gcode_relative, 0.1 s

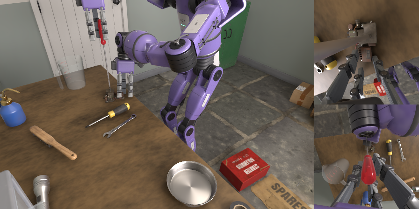R 537 6 313, -1 0 -100, 34 94 0, 18. L 470 51 26, 19 15 -97, -31 -93 -20, 30. Camera 844 865 612, -46 -65 -60, -82 57 0

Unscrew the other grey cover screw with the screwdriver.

T1 G91 G1 X-0.9 Y3.0 Z0.0 A0.0 B0.0 C12.4 S0.0
T2 G91 G1 X0.0 Y0.0 Z0.0 A0.0 B0.0 C0.0 S24.6
